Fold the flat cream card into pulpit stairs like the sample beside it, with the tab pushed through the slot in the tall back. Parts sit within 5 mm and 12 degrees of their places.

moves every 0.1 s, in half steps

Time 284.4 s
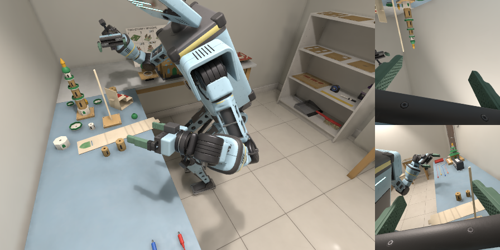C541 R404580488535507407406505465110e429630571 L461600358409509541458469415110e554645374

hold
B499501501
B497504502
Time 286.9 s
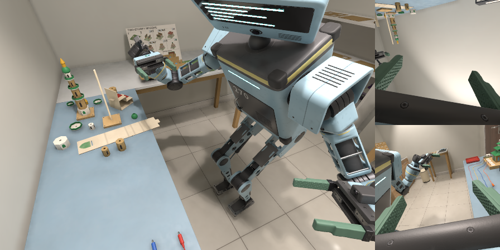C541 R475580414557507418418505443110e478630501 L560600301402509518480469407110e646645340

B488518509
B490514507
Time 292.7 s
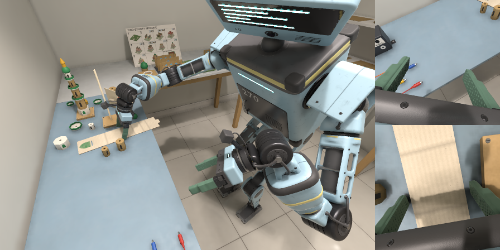C541 R414661419471594483449500586101e475618490 L501615326417556500522532592089e597641311

hold
R500504500500500500500
R500504500500500500486
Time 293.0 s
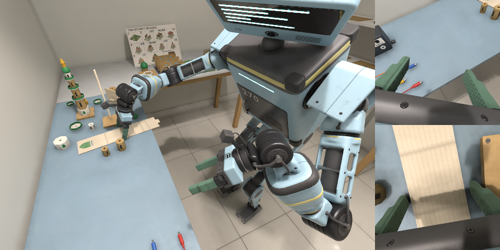C541 R414661419471594483450500586101e475618490 L501615326417556500522532592089e597641311

hold
hold
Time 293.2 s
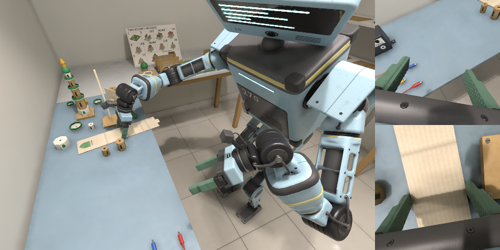C541 R414661419471594483450500586089e475618490 L501615326417556500522532592089e597641311

R501504498
R501502498
R501496498500500500497
R501482498
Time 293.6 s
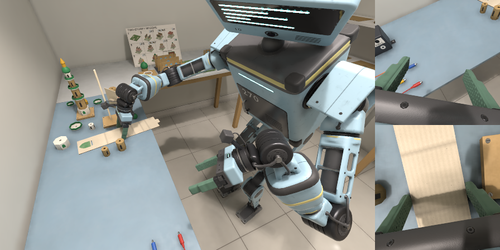C541 R414661419471594483450500586089e475618490 L501615326417556500522532592089e597641311

R501464498
R500448500
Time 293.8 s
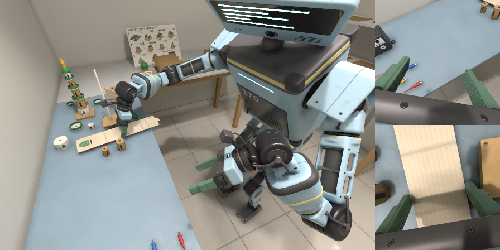C541 R414657419471594483449500586089e475617490 L501615326417556500522532592089e597641310

R499436502
R500436500
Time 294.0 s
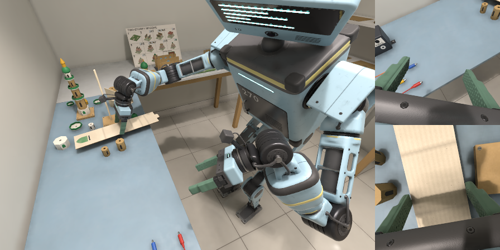C541 R414650419471594483450500586089e473614490 L501615326417556500522532592089e597641310

R500450500
R500470500
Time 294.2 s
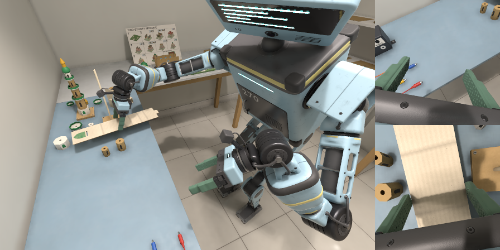C541 R414644419471594483450500586089e472612489 L501615326417556500522532592089e597641311

R500486500
hold
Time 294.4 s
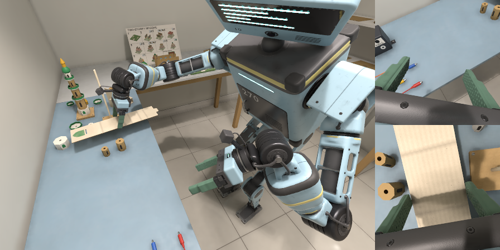C541 R414642419471594483450500586089e472611489 L501615326417556500522532592089e597641311

hold
R503500497501504498500
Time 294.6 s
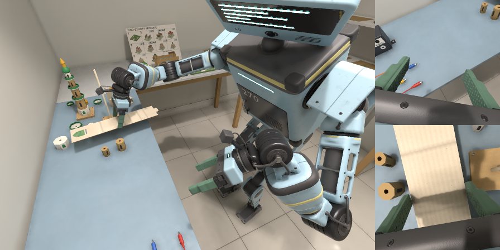C541 R414642419471594483450500586089e472611489 L501615326417556500522532592089e597641311

R506498494499510497500
R511492487499516497500 L497500501496500499500
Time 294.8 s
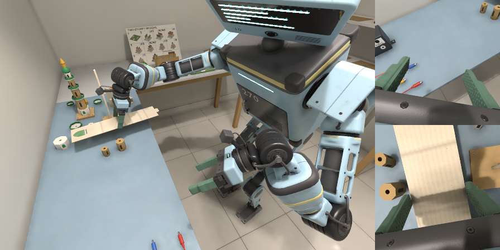C541 R415642418471594484453501588089e472612488 L501615326417556500522532592089e597641311

R517488480497522495500 L492502504492500499497
R521486473498528493500 L488502505484500499500
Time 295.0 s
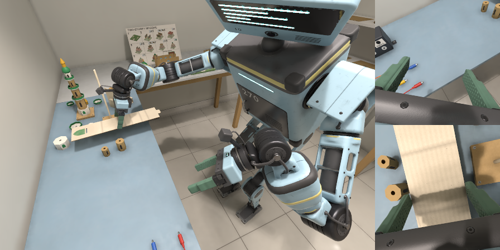C541 R417641416471595485460502592089e471612486 L500615327417556499522535591086e596640310

R523486474499532491500 L484502505475500498500
R524486472499534491500 L481500509469500499500
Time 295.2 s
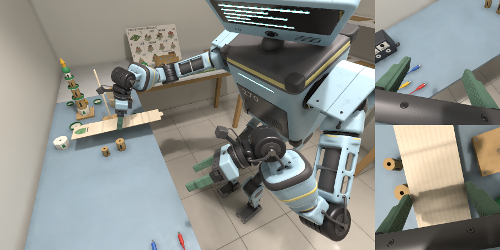C541 R419639413473595488472504596089e471612482 L499615327417556493522543587086e594639310

R524486472499534491500 L480500510466500500496
R524484472498534493500e493486470 L480500510464500501500
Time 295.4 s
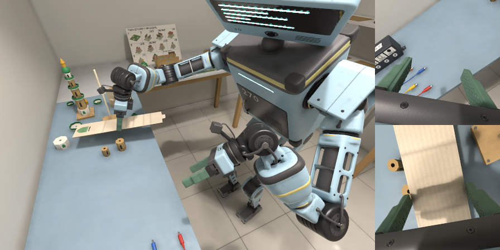C541 R422638410475596491485505599089e471611478 L496615329417555486522554581082e591638310

R523484474498534493500e490476478 L480500510462500501500
R523486474497534491500e491476476 L482498511462500501500
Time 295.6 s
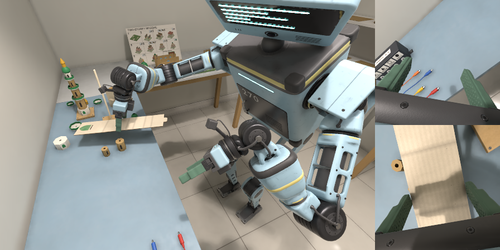C541 R424636407476597494498506600089e469609475 L494615330417552478522565572082e588637309

R523486474497534491500e493476475 L481496513464502501497
R524486472496534492500e493476475 L483496514464502501500
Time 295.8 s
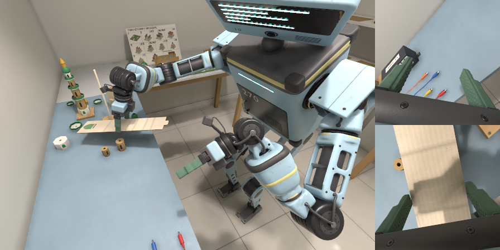C541 R427634404479598496512507599089e469606472 L492615331417548472522575562079e586636310

R524486472498534493500e493476475 L485496514464500501500
R523488474499534491500e494476473 L486496517464500501500
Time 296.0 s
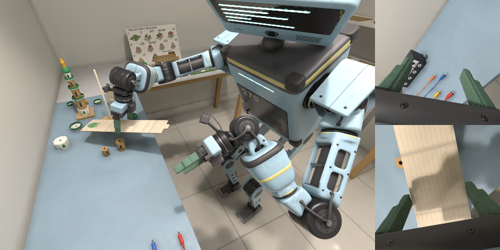C541 R430633401481598497525507597089e468604470 L490615333417543466522583551079e584635310

R523486474497534491500e495476475 L486494519463502503497
R523486474497534491500e497476476 L485494520465502504500
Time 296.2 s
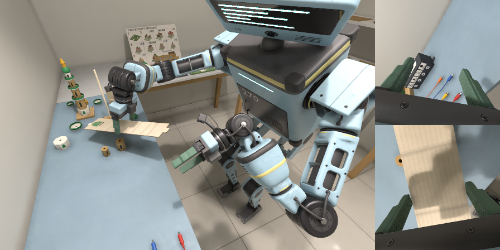C541 R432631398484599499538507592089e467601467 L489614335416537460521590539076e582634310

R523486474498534493500e497476476 L486496523464502501500
R523486474498534493500e497474476 L488496525464502501500
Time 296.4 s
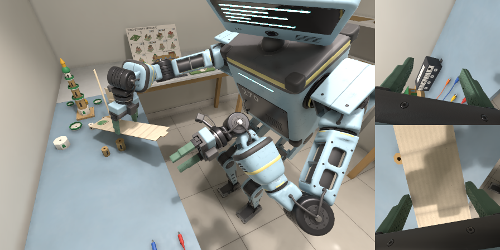C541 R435630395487599500550507587089e467598464 L487614337415530456520594526076e579633311

R523486474497534491500e498474480 L487496527465504504497
R524484472497534491500e499474477 L487496529463504503500
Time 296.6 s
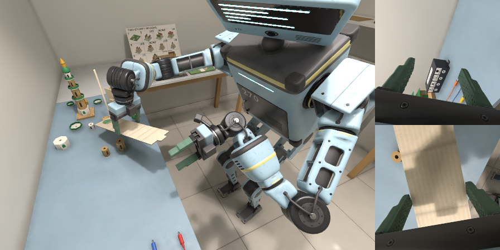C541 R437628392490600500561506579089e467595462 L486613341414523454519597512073e577633312

R524486472498534493500e499476477 L488496530464504501500
R524484472498534493500e500476479 L489498536466504502500
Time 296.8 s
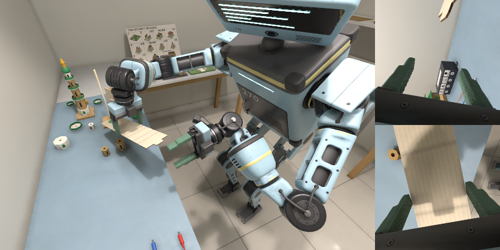C541 R440627389493600501571504570089e467593459 L485613344414515452519598498073e575632312

R526484472497532491500e500474479 L487500540466504502497
R522484476496530492500e500474485 L485498539468504502500
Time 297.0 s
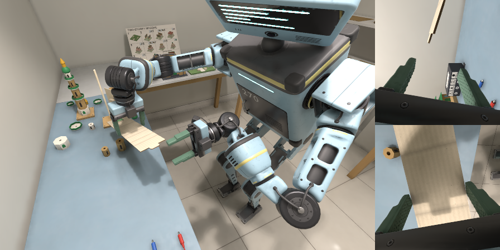C541 R443625386496600501580503561089e467590457 L483613348413508452518597485070e572632314

R519488479497526495500e500474487 L484500537474504502500
R514490483499518496500e501480490 L487502529483502501500
